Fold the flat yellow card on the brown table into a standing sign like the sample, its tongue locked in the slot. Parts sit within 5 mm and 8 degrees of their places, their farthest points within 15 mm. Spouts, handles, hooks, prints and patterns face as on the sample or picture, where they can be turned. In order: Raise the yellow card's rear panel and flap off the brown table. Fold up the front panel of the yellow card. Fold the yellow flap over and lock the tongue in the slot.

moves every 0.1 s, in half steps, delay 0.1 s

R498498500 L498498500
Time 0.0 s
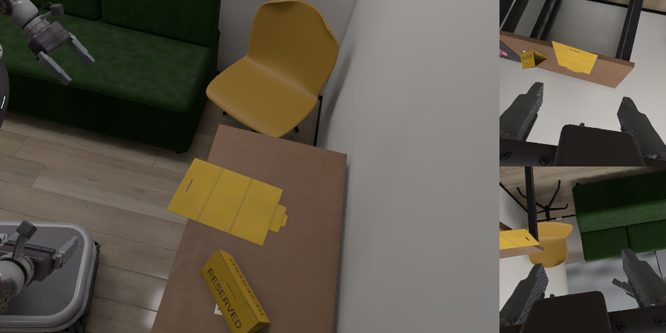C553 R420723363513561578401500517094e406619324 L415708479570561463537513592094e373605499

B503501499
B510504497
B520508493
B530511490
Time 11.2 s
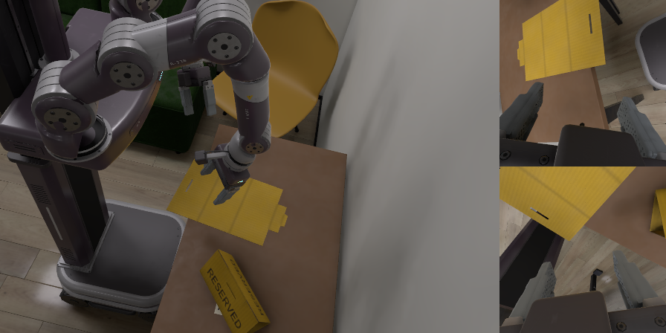C553 R506724402466594504543519412073e503604398 L497734472523575438437560550094e501625522

hold
hold
hold
R503520508501488496487 L497506494493502491500
R511540519503478490500 L497512490483504482500
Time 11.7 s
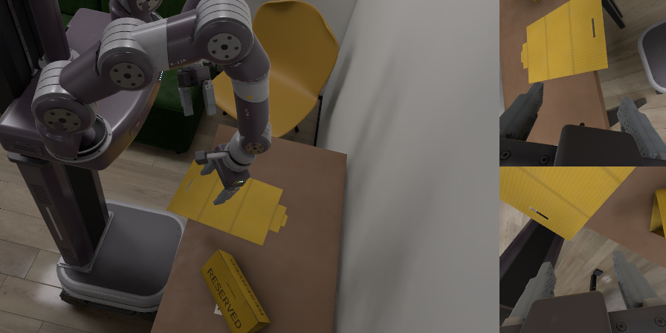C553 R506724401466594504543519412073e503604398 L497734472523574437438561549094e501626523

R516554526502470486500 L498516488476506475500
R518560530504466483500 L498518488474506473500
R516562530504466483500 L496518488474506473500
R518562530505466481500 L496518488474506473500
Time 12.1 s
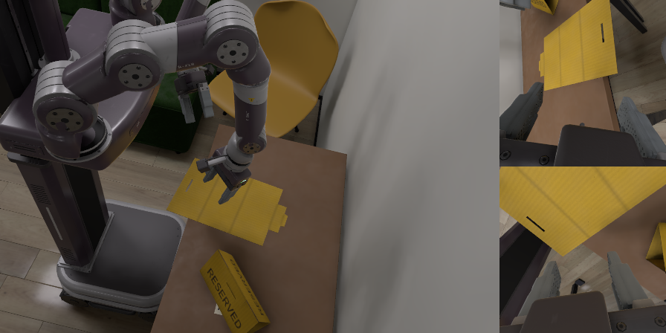C553 R509735407474597500562516423060e507612405 L497737470531559426451577540094e496640533

R518562528505464481500 L496518486474506473500
R518562528503464481500 L496518486476506473500
R518562530504466483500 L494518489476506473500
R519560532506466483500 L494516489474506473500
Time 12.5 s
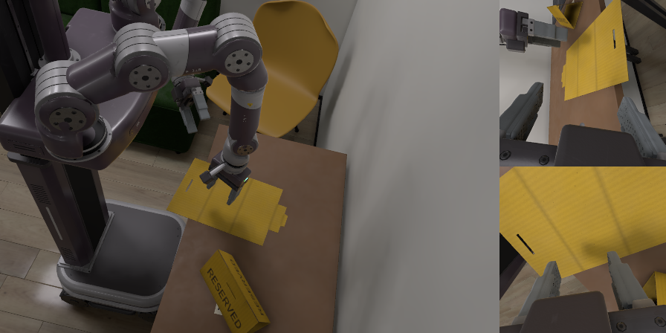C553 R513748413487599498581509442060e509623412 L496742467537537415470592526094e489657539

R518560530506468483500 L494518489474506473500
R514556524504472485500e510554525 L495518491476506475500
R508544513503482490500e510544515 L495516491479504477500e495540491
R503532504 L495512493481504478500
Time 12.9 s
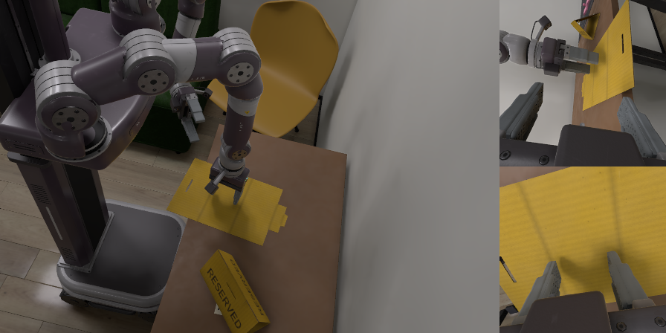C553 R517762420498600499593502463060e511635418 L495746465537512408490599509094e485674539

R500516498 L495508493488502488500
L497502496495500497500
hold
L500500500
